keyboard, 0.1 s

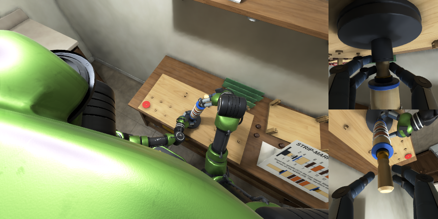R 220 566 311, -30 85 43, -84 -2 -54, 34, tips 0 -26 146, 12 25 147, -12 25 147. L 210 849 315, 72 47 51, -49 -17 85, 25, tips 0 19 144, 12 -28 146, -12 -17 146. Base. Camera 931, 0 91 40, 100 0 0

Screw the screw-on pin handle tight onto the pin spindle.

R> w1 q12 x10 thumb 0 6 0 index 0 -3 0 middle 0 -6 0 L> x15
